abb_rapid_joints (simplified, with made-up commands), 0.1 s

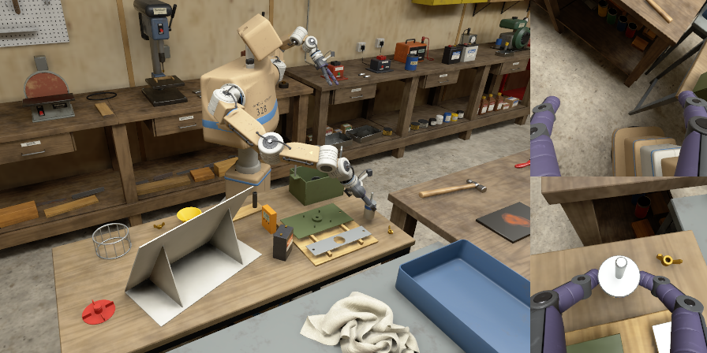R joints 67 26 -52 45 -57 -11 140, 634 -242 82, 51 40 -76, 62 -79 0, 35, tips 0 -26 145, 0 25 146. L joints 74 116 -32 140 -67 24 -131, 295 428 339, 65 -19 -73, -2 -97 24, 126, tips 0 75 146, 0 -74 147. Torso joints 576. Base. Camera 747 -1579 924, -33 80 -49, 92 39 1
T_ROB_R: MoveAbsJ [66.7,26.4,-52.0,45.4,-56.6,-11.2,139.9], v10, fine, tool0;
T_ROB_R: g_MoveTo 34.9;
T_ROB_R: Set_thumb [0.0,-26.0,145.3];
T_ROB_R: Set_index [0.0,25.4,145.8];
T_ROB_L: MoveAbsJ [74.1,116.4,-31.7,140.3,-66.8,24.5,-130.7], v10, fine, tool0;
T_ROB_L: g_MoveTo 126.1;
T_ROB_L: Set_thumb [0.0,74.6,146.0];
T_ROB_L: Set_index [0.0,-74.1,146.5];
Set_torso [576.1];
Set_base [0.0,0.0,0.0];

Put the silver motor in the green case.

T_ROB_R: MoveAbsJ [68.7,30.5,-49.3,55.2,-66.3,-9.9,141.1], v400, fine, tool0;
T_ROB_R: g_MoveTo 19.8;
T_ROB_R: Set_thumb [0.0,-5.0,137.6];
T_ROB_R: Set_index [0.0,-5.4,133.7];
T_ROB_L: MoveAbsJ [74.2,116.5,-31.8,140.3,-66.7,24.5,-130.7], v10, fine, tool0;
Set_base [0.0,0.3,0.0];
